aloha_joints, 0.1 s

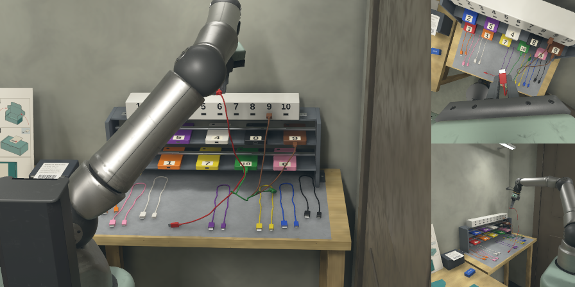R joints 70 46 77 76 -38 75 -25, 589 -244 369, 27 13 -96, 42 -91 0, 15. Torso joints 587. Camera -1127 -412 978, 91 9 -40, 9 -100 -3
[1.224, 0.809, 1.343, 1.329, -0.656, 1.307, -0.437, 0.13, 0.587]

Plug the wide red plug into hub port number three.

[1.188, 0.755, 1.312, 1.235, -0.622, 1.349, -0.338, 0.00, 0.587]
